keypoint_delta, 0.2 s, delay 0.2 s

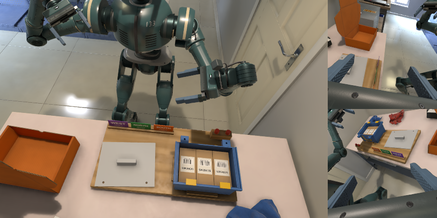R -327 501 702, 61 54 -58, -78 26 -57, 110. L 82 513 451, -92 38 6, 8 3 100, 110. Base. Camera 868, 4 82 57, 100 -5 0

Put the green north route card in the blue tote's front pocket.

R501500500 L501500500 B510471500
